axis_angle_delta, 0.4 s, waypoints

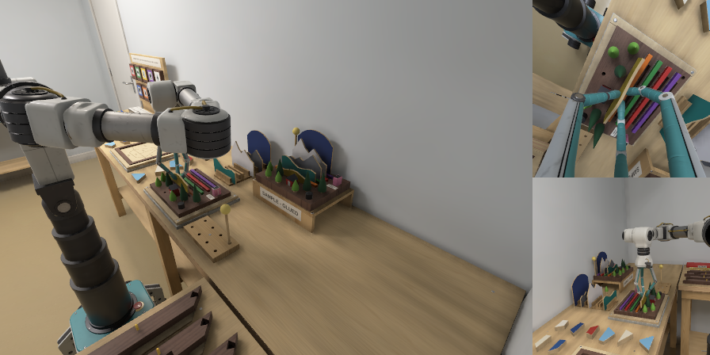R 345 -124 89, 0 0 -100, 100 -1 0, 12, tips 0 -7 199, 14 7 200, -13 7 200. Base. Camera 31 -996 554, 56 67 -48, 76 -65 -2

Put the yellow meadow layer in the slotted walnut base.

position: 0.2 -0.1 0.1; rotation: 0.97 -0.03 -0.25 4.6; gripper: 0.0; thumb: 0.0 0.9 -0.3; index: -0.5 -0.7 -0.2; middle: 0.3 -0.6 -0.2
base: 0.0 0.0 0.0
